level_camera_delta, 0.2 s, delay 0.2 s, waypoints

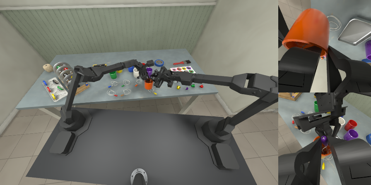R 89 494 511, -60 58 55, 41 -37 84, 13. L 82 562 554, 59 80 -5, -11 14 98, 8. Camera 698, 0 80 60, 100 0 0

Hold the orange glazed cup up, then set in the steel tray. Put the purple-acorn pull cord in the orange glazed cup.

R499521499500499500510 L500501500500500500492
